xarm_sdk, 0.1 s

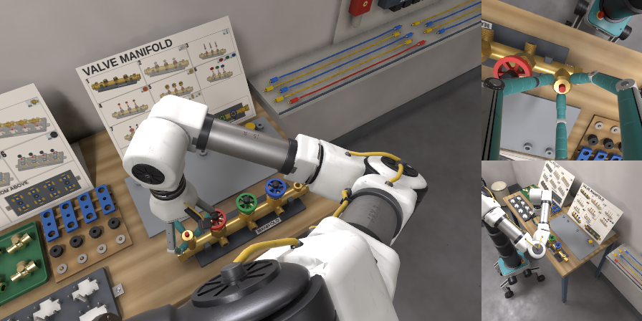R 330 -178 97, 0 0 -100, 8 100 0, 26, tips 0 -19 199, 17 10 199, -18 9 200. Base. Camera 10 -193 769, 55 -20 -81, -38 -92 -3
arm.set_servo_cartesian([329.6, -178.0, 96.5, 179.7, 0.0, 175.6])
arm.set_gripper_position(126)
arm.move_thumb(0.0, -18.6, 199.1)
arm.move_index(16.8, 10.3, 199.0)
arm.move_middle(-17.6, 9.1, 199.6)
base.move(0.0, 0.0, 0.0)

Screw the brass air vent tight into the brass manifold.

arm.set_servo_cartesian([329.4, -177.5, 97.3, 179.7, -0.1, 168.7])
arm.set_gripper_position(135)
arm.move_thumb(0.0, -19.7, 199.2)
arm.move_index(17.0, 10.9, 199.3)
arm.move_middle(-18.7, 10.1, 199.7)
base.move(0.0, 0.1, 0.0)
